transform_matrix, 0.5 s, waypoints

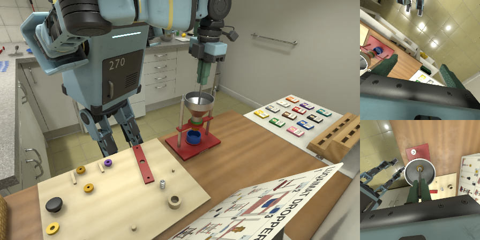R 531 -104 270, -1 0 -100, 91 -42 -1, 7. L 390 190 349, 0 0 -100, 0 100 0, 110. Base. Camera 730 -638 488, -37 74 -56, 87 49 6
right matrix: 0.418 0.908 -0.008 0.531 0.908 -0.418 0.001 -0.104 -0.003 -0.008 -1.000 0.270; gripper: 0.007
left matrix: -1.000 -0.002 0.000 0.390 -0.002 1.000 -0.001 0.190 0.000 -0.001 -1.000 0.349; gripper: 0.110
base: 0.000 0.000 0.000

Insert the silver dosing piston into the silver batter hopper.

right matrix: 0.426 0.905 -0.011 0.531 0.905 -0.426 -0.001 -0.104 -0.006 -0.009 -1.000 0.257; gripper: 0.000
left matrix: -1.000 -0.002 0.007 0.389 -0.002 1.000 -0.003 0.190 -0.007 -0.003 -1.000 0.350
